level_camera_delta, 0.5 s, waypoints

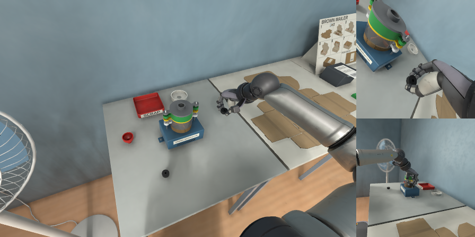R 175 450 452, -1 100 1, -47 -1 88, 19, tips 13 23 104, 21 54 105, 5 55 105, -9 37 47. Base. Head -22 48. Camera 581, 0 74 67, 100 0 0

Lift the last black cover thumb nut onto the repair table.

R583599491499512499485t503520493i498490497m500490496r500500500 B500500500 E501500
